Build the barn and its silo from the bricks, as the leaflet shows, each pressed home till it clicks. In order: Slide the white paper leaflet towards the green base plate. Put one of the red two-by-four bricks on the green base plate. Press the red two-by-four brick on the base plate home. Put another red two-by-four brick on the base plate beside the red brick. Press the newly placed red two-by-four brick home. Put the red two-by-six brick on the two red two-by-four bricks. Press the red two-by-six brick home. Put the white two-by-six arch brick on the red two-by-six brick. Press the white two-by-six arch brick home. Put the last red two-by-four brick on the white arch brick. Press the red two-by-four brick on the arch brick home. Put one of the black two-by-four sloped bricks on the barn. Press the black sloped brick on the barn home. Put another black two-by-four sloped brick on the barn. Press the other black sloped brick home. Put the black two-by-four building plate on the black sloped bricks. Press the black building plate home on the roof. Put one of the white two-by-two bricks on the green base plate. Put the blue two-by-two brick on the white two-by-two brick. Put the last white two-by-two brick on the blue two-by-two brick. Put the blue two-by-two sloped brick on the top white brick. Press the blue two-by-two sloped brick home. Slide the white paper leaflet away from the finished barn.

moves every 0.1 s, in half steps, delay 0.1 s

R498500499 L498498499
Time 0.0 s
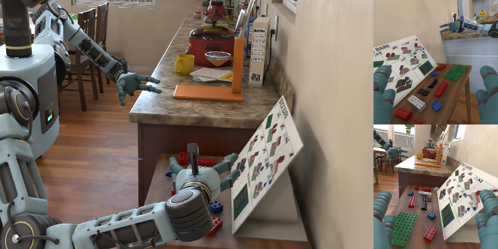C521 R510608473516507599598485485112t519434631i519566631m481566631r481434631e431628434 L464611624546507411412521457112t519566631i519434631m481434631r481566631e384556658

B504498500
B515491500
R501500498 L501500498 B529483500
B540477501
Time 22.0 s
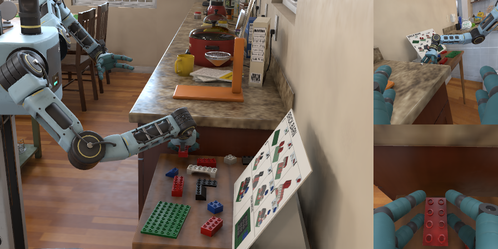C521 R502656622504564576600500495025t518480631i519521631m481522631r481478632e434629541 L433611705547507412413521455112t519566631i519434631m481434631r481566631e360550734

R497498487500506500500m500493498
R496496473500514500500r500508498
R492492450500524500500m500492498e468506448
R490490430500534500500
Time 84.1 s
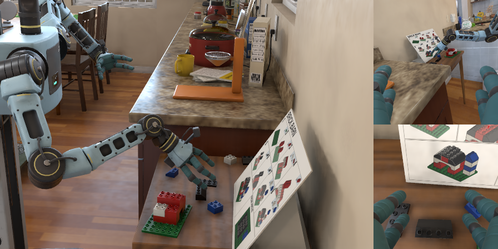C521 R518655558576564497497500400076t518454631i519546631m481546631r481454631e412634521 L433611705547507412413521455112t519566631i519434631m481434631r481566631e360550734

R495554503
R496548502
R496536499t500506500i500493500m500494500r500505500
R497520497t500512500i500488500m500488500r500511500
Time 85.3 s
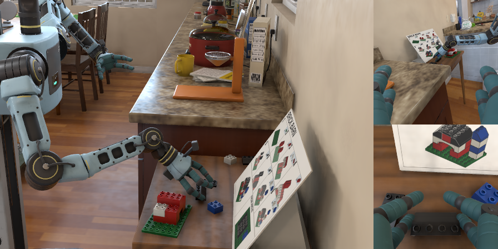C521 R518665559576564496495500400021t519478629i519515627m481537631r481463631e409637524 L433611705547507412413521455112t519566631i519434631m481434631r481566631e360550734

R498476499i500518504m500495500e506492492
R498462499m500493500r500507500e509490489
R498458499r500508500e510490490
R498466499m500492500r500509500e508494494
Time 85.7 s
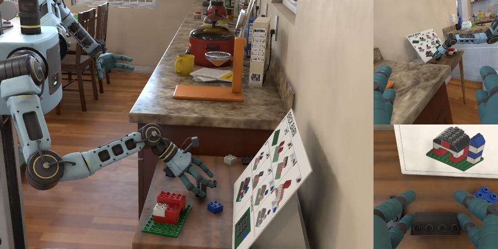C521 R518660559576564496495500400050t518466631i519532631m481538631r481462631e411636523 L433611705547507412413521455112t519566631i519434631m481434631r481566631e360550734

Rm500491499r500510499e505496497
Rm500490499r500510499
Rm500489499r500511499
Rm500488499r500512499
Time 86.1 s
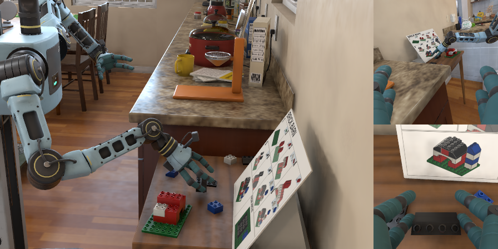C521 R518657559576564496495500400050t518466631i519533631m481538631r481463631e411635522 L433611705547507412413521455112t519566631i519434631m481434631r481566631e360550734

Rr500512498
Rm500487498r500513498
Rm500486498r500514498
R497496495501496498500m500485498r500514498
R494492492501490498500m500484498r500515498
R486486486500478500500
R481482479500468500500m500483497r500516497
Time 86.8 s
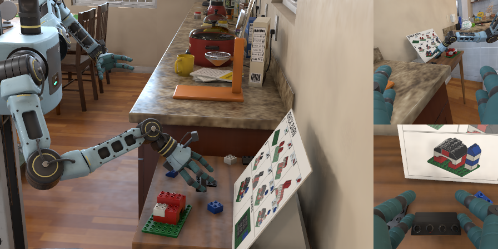C521 R517656558577564500500500400051t518466631i519533631m481538631r481463631e410634519 L433611705547507412413521455112t519566631i519434631m481434631r481566631e360550734

R476478475500460500500m500482497r500517497
R475474474500456500500m500481497
R473476476500454500500r500518497
R473474476500454500500m500480497r500519497
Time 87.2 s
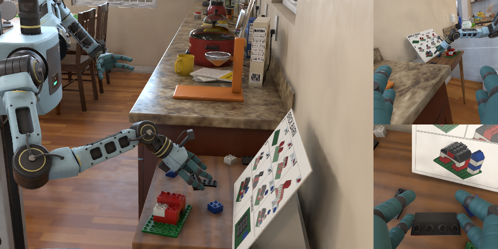C521 R513653555575564517523500403051t518466631i519533631m481537631r481463631e405625508 L433611705547507412413521455112t519566631i519434631m481434631r481566631e360550734

R473476476500452500500
R475478474502452501500m500479496r500520496
R473480473502454501500r500521496
R473480473502454501500m500478496
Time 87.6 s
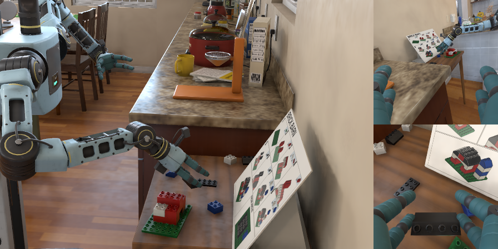C521 R509650552567564537548500412051t518466631i519533631m481537631r481463631e402613499 L433611705547507412413521455112t519566631i519434631m481434631r481566631e360550734

R473480473501454498500m500477496r500522496e491442472
R475482474501454498500m500477495r500523496e494460482
R475484474501454498500m500476495
R475486474500454500500m500475495r500524495
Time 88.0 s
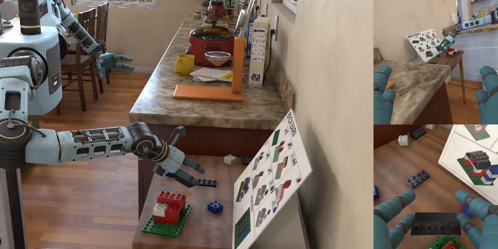C521 R504647548556564552569500427051t518466631i519533631m481537631r481463631e401605495 L433611705547507412413521455112t519566631i519434631m481434631r481566631e361550734

R475486474500452500500
R473488476500452500500m500474495r500525495
R473490476500452500500m500474494r500526495
R471492476500454500500m500473494
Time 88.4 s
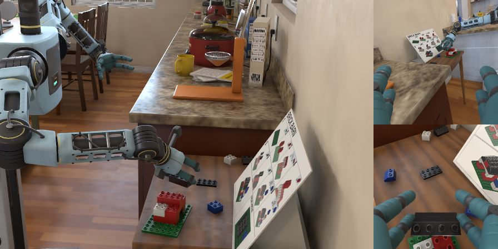C521 R500645544540564565585499448051t518466631i519533631m481537631r481463631e402607496 L433611705547507412413521455112t519566631i519434631m481434631r481566631e360550734

R472496477503456500500r500527494
R475502480502460501500m500472494
R481516485500468500500m500471493r500528494
R488528490500478500500r500529494
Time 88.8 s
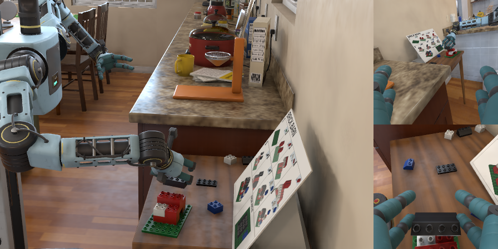C521 R496645541525564573595499469051t518466631i519533631m481537631r481463631e406609498 L433611705547507412413521455112t519566631i519434631m481434631r481566631e360550734

R491532495500488500500m500470493
R494526498r500530493
R496518499m500469492
Rr500531493
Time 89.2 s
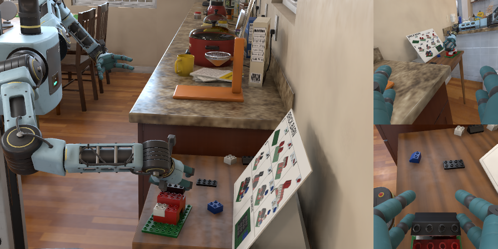C521 R495650540521563575596499474051t518466631i519533631m481537631r481463631e407611500 L433611705547507412413521455112t519566631i519434631m481434631r481566631e360550734

Rm500468492
Rr500532492
Rm500467491
Rr500533492
R498498499m500466491r500534491
R498500496500498500500
R498502493m500465490
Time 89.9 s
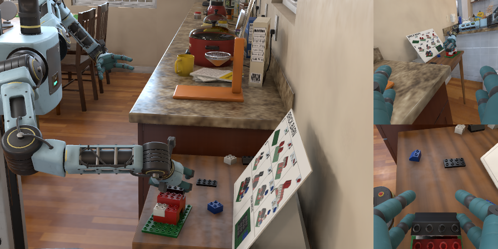C521 R495650540521564574596499474051t518466631i519533631m481537631r481463631e407612500 L433611705547507412413521455112t519566631i519434631m481434631r481566631e360550734

R498502493m500464490r500535490
R498502493
R498502496m500463489r500536490
R498504499
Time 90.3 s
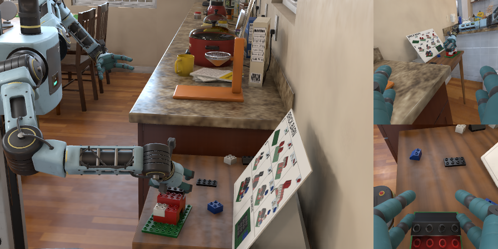C521 R495651539520564575597499475051t518466631i519533631m481537631r481463631e407612500 L433611705547507412413521455112t519566631i519434631m481434631r481566631e360550734

R499506502r500537489
R499508502m500462488
R499508502r500538489
R499510502m500461488r500538488
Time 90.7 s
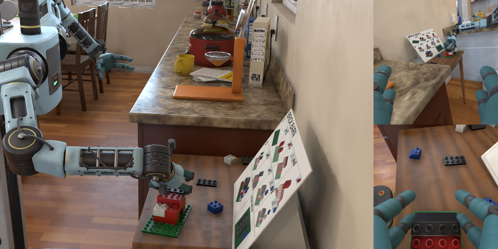C521 R495652539520564575597499475051t518466631i519533631m481537631r481463631e407612500 L433611705547507412413521455112t519566631i519434631m481434631r481566631e360550734

R499514502r500539488
R499516502m500460487
Rr500540487
R497508500t500487500i500513500m500471494r500528494
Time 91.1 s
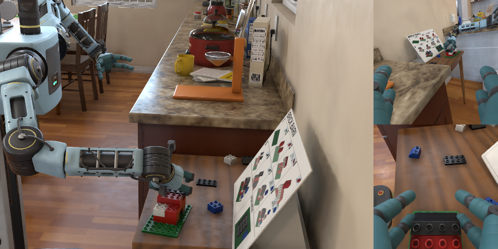C521 R495653539520564574597499474051t518466631i519533631m481537631r481464631e408613501 L432611705547507412413521455112t519566631i519434631m481434631r481566631e361550734

R497498497m500473494r500527495
R498494496m500474495r500525496
Rm500476496r500523496
Rm500478497r500522497
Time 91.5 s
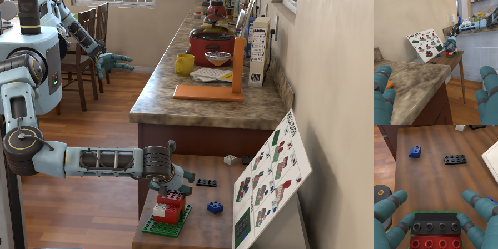C521 R495653539520564574597499475075t518454631i519545631m481537631r481463632e407612500 L433611705547507412413521455112t519566631i519434631m481434631r481566631e360550734

R497496500m500479497r500520497
Ri500501500m500481497r500518497
Rm500483498r500517498
Rm500485498r500515498
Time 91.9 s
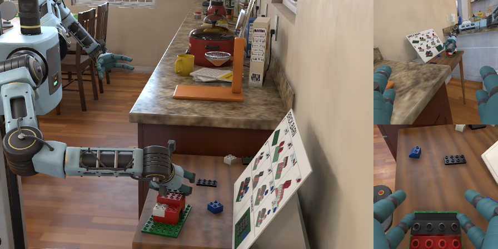C521 R495652539520564575597499474077t518453631i519546631m481538632r481462632e407612500 L433611705547507412413521455112t519566631i519434631m481434631r481566631e360550734

Rm500486499r500513499
Rm500488499r500512499
Rm500490499r500510499
Rm500492499r500508499
Rm500493499r500507499
Rm500495499r500505499
Rm500497500r500503500
Rm500498500r500502500
Rm500499500r500501500
Rm500501500r500499500
Rm500503500r500498500
Rm500504500r500497500
Rm500506500r500495500
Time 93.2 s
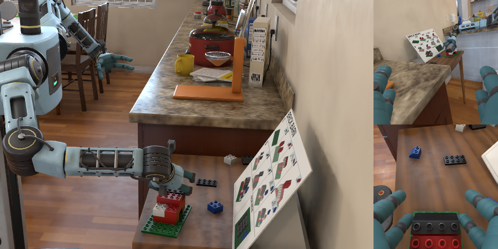C521 R495652539520564575597499474077t518453631i519546631m481540631r481460632e407612500 L433611705547507412413521455112t519566631i519434631m481434631r481566631e360550734

Rm500506500r500494500
hold
hold
hold
hold
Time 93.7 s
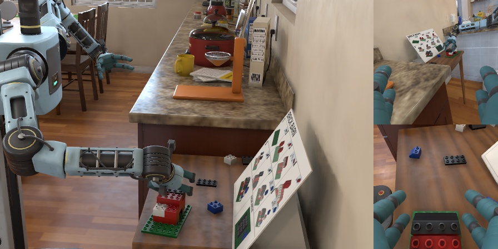C521 R495652539520564575597499474077t518453631i519546631m481546632r481454632e407612500 L433611705547507412413521455112t519566631i519434631m481434631r481566631e360550734

R498486499
R497474500499500502500
R492462501495500503500
R483462502489500504500
R468472505477500507500
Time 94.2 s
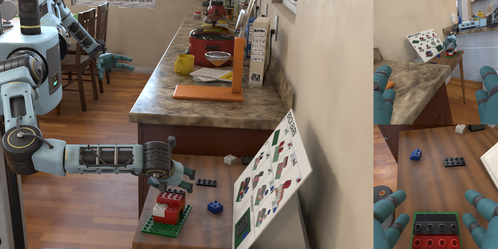C521 R494648539519565573597500474077t518453631i519546631m481546632r481454632e407610499 L433611705547507412413521455112t519566631i519434631m481434631r481566631e360550734

R454486506465500508500
R445496507458500510500
R445502507460500511500
R458512504470500509500
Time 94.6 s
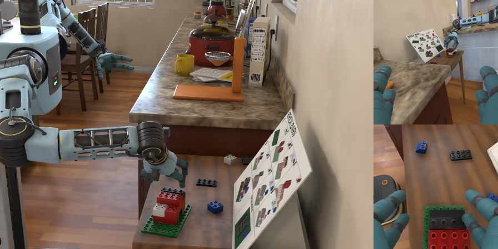C521 R487646540516579559597500474077t518453631i519546631m481546632r481454632e402600494 L433611705547507412413521455112t519566631i519434631m481434631r481566631e360550734

R475522503
R487530503493498502500
R494534501
R496540502m500499500
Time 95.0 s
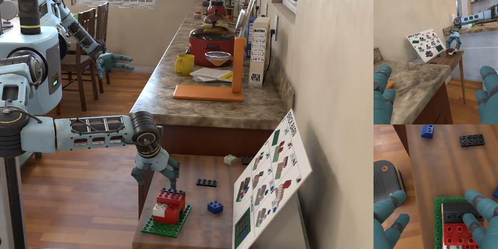C521 R483649540515585550597498474077t518453631i519546631m481548631r481454632e401598493 L432611705547507412413521455112t519566631i519434631m481434631r481566631e361550734

R498540506
R499540507m500497501
R501538508m500496502
R501536508m500495503
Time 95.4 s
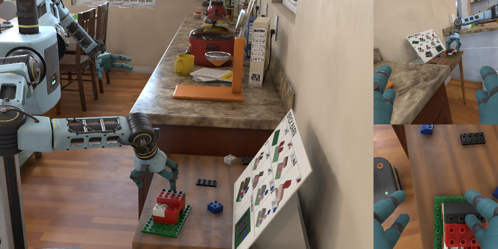C521 R482650540519586548596494474077t518453631i519546631m481550628r481454632e400597493 L431611705547507412413521455112t519566631i519434631m481434631r481566631e361550734

R498534509m500494504
R492534509m500493505
R491534508m500492505
R489534507m500489505
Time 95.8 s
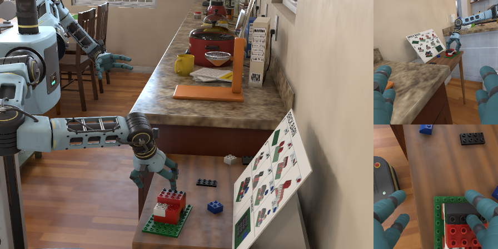C521 R482651541520586547596492473077t518453631i519546631m481553629r481454632e400596492 L432611705547507412413521455112t519566631i519434631m481434631r481566631e361550734

R493530505m500486505
R497522500m500483505
R500510497m500479505
R502488491m500477505
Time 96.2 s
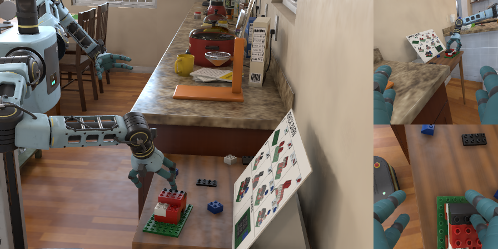C521 R481651542520586547596492473077t518453631i519546631m481557630r481454632e400595492 L432611705547507412413521455112t519566631i519434631m481434631r481566631e361550734

R504470488m500476504
R517462485m500476503
R532464482m500483500
R551474482m500504498
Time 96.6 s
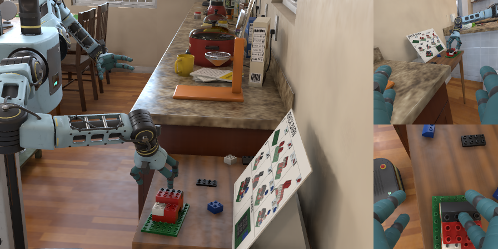C521 R484646540515585550597498474077t518453631i519546631m481535634r481454632e402598493 L433611705547507412413521455112t519566631i519434631m481434631r481566631e360550734

R559486484m500512497
R547492489m500514498
R528496494m500509498
hold
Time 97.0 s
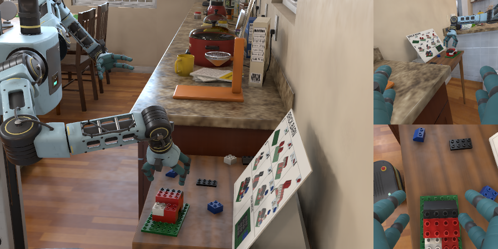C521 R492644538513585551597500475077t518453631i519546631m481544632r481454632e410605498 L433611705547507412413521455112t519566631i519434631m481434631r481566631e360550734

hold
hold
hold
R498492499
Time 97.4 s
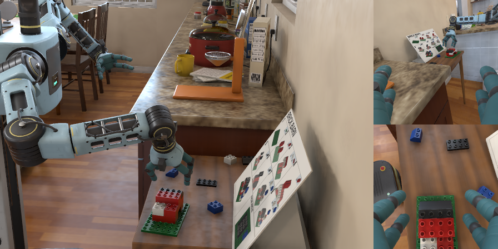C521 R493644537513585551597500475077t518453631i519546631m481547631r481454632e410605498 L433611705547507412413521455112t519566631i519434631m481434631r481566631e360550734

R497480500
R497462500
R497450500
R498452499
